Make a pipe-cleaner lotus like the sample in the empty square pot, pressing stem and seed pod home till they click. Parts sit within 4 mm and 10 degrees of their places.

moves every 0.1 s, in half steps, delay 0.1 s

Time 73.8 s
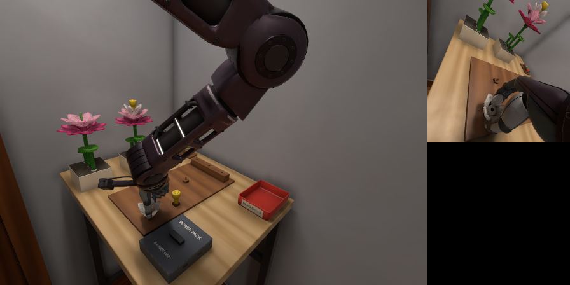C522 R467589355500600500482500598040t512509605i520561606m505563605r492534555l482533550e517495324

R498464500
R498476500t501508499r500500497
R498488500t500509499i499495499m500496499l501500498
R498496500t500510499m500495499r500500498
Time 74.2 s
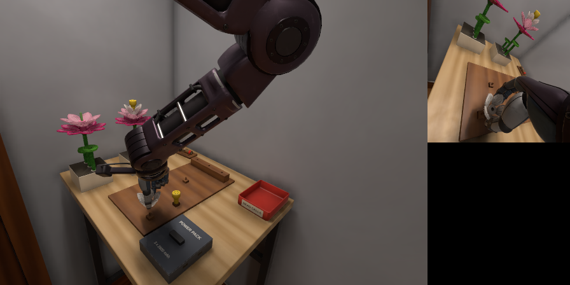C522 R467583355500600500482500598037t513512604i520561605m505561605r492534553l482533548e519492324

Rr500500498l501500498
Rt501511499i499494499m500495499r500500498l500500498
Rr500500498
R494496503
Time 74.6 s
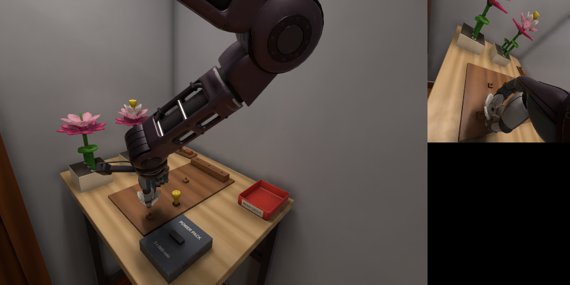C522 R467583355500600500482500598036t513512604i520561605m505560605r492534550l482533545e519491323

R489486508500498500500r500500498l500501498
R476472518
R462454532500496498500
R446440542
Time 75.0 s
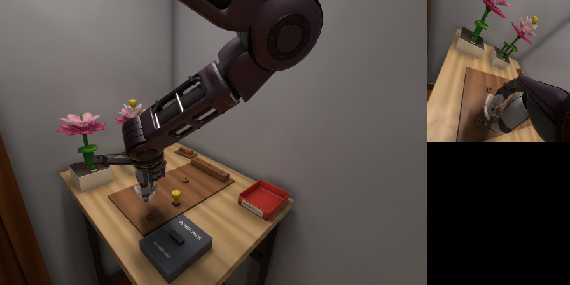C522 R463577359501600500481500598036t513512604i520561605m505560605r492534548l482534544e519490326

R437430550498494498500r500501499l500501499e485482551
R433426552498494500500e480478559
R431422555500494500500e477476562
R433424552500494498500e469478563
